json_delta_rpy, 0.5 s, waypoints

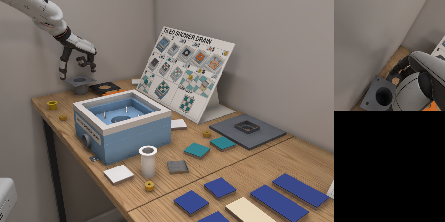R 808 -142 94, 16 13 -98, 67 -74 0, 82, tips 21 -4 177, 22 137 178, 9 62 106, -14 57 93, -30 56 84. Base. Camera -486 -464 492, 91 -4 -41, -3 -100 1

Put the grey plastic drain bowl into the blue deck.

{"arm": {"position": {"x": 0.3, "y": 0.3, "z": -29.2}, "rotation": {"roll": 0.0, "pitch": -0.1, "yaw": -0.1}, "thumb": {"thumb_x": 0.1, "thumb_y": 0.4, "thumb_z": 0.0}, "index": {"index_x": 0.0, "index_y": -0.1, "index_z": 0.0}, "middle": {"middle_x": 0.0, "middle_y": 0.0, "middle_z": 0.1}, "ring": {"ring_x": 0.0, "ring_y": 0.0, "ring_z": 0.1}, "little": {"little_x": 0.3, "little_y": 0.0, "little_z": 0.1}}}
